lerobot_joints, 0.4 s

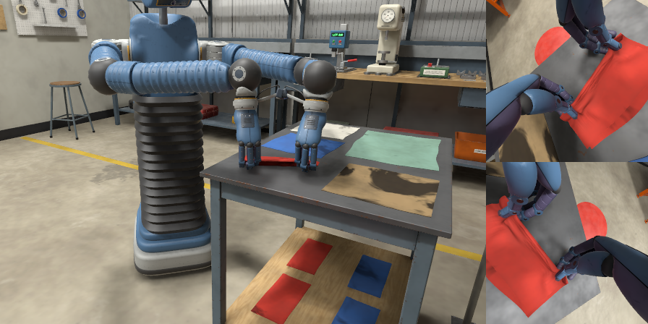R joints 93 -1 -80 54 -110 88 -116, 880 183 821, -42 10 -90, 89 -15 -43, 0, tips 14 35 144, 24 47 143, 7 49 143, -10 49 137. L joints 93 36 -80 63 85 -81 -10, 928 329 820, -33 24 -91, -73 54 41, 0, tips 12 -36 143, 22 -48 142, 7 -51 144, -10 -48 137. Torso joints 236. Camera 1753 -79 1141, -91 25 -34, 26 97 2
{"right_j1.pos": 93.3, "right_j2.pos": -0.6, "right_j3.pos": -80.4, "right_j4.pos": 54.2, "right_j5.pos": -110.0, "right_j6.pos": 88.0, "right_j7.pos": -116.0, "right_grip.pos": 0, "right_thumb_x.pos": 13.9, "right_thumb_y.pos": 35.3, "right_thumb_z.pos": 144.0, "right_index_x.pos": 24.1, "right_index_y.pos": 47.2, "right_index_z.pos": 142.6, "right_middle_x.pos": 7.1, "right_middle_y.pos": 49.4, "right_middle_z.pos": 143.1, "right_ring_x.pos": -10.4, "right_ring_y.pos": 48.5, "right_ring_z.pos": 137.4, "left_j1.pos": 92.9, "left_j2.pos": 35.7, "left_j3.pos": -79.8, "left_j4.pos": 62.8, "left_j5.pos": 85.2, "left_j6.pos": -81.2, "left_j7.pos": -9.8, "left_grip.pos": 0, "left_thumb_x.pos": 11.7, "left_thumb_y.pos": -36.3, "left_thumb_z.pos": 143.3, "left_index_x.pos": 22.3, "left_index_y.pos": -47.5, "left_index_z.pos": 142.4, "left_middle_x.pos": 7.3, "left_middle_y.pos": -50.9, "left_middle_z.pos": 144.4, "left_ring_x.pos": -10.4, "left_ring_y.pos": -47.9, "left_ring_z.pos": 137.2, "t1.pos": 236.4}

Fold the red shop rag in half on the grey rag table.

{"right_j1.pos": 93.6, "right_j2.pos": -1.0, "right_j3.pos": -81.0, "right_j4.pos": 53.9, "right_j5.pos": -110.4, "right_j6.pos": 88.6, "right_j7.pos": -116.0, "right_grip.pos": 13, "right_thumb_x.pos": 15.0, "right_thumb_y.pos": 25.7, "right_thumb_z.pos": 143.9, "right_index_x.pos": 22.5, "right_index_y.pos": 56.2, "right_index_z.pos": 142.1, "right_middle_x.pos": 5.7, "right_middle_y.pos": 56.5, "right_middle_z.pos": 141.8, "right_ring_x.pos": -10.4, "right_ring_y.pos": 56.9, "right_ring_z.pos": 137.4, "left_j1.pos": 93.2, "left_j2.pos": 35.4, "left_j3.pos": -80.3, "left_j4.pos": 62.6, "left_j5.pos": 84.6, "left_j6.pos": -81.6, "left_j7.pos": -9.3, "left_grip.pos": 14, "left_thumb_x.pos": 14.6, "left_thumb_y.pos": -26.5, "left_thumb_z.pos": 144.2, "left_index_x.pos": 23.3, "left_index_y.pos": -57.6, "left_index_z.pos": 141.8, "left_middle_x.pos": 5.4, "left_middle_y.pos": -56.5, "left_middle_z.pos": 141.1, "left_ring_x.pos": -10.4, "left_ring_y.pos": -56.0, "left_ring_z.pos": 137.2, "t1.pos": 236.4}
